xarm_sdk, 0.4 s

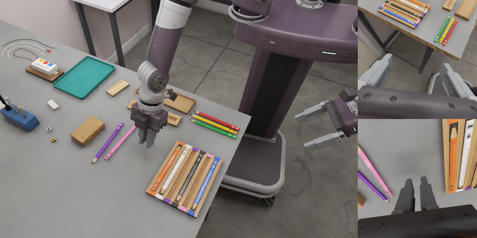R 499 -393 868, 26 -7 -96, 26 97 0, 16. L 387 39 946, 20 -70 -68, -98 -20 -8, 94. Camera 899 -180 1522, -61 -17 -78, -29 96 1
right.set_servo_cartesian([499.3, -393.1, 868.3, 179.8, 15.6, 165.1])
right.set_gripper_position(144)
left.set_servo_cartesian([386.9, 38.8, 946.3, -173.1, -46.7, -83.3])
left.set_gripper_position(850)

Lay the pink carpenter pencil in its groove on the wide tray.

right.set_servo_cartesian([501.7, -411.6, 865.4, 180.0, 15.5, 165.1])
right.set_gripper_position(198)
left.set_servo_cartesian([387.3, 39.4, 946.0, -173.0, -46.7, -83.4])
